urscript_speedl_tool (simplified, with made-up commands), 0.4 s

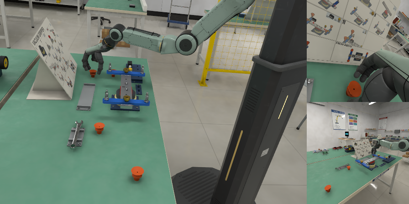R -258 587 1358, -4 100 2, -88 -4 46, 54, tips 19 20 149, 31 93 150, 8 93 150, -13 49 80. Base. Camera 1432, 6 48 87, 99 -11 0

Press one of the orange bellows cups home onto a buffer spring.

speedl(in_tool([0.000, -0.001, 0.025, 0.00, 0.00, 0.00]), a=5)
rq_move(134)
set_thumb([0.000, 0.000, 0.000])
set_index([0.000, 0.000, 0.000])
set_middle([0.000, 0.000, 0.000])
set_ring([0.000, 0.000, 0.000])
set_base([0.000, 0.000, 0.000])
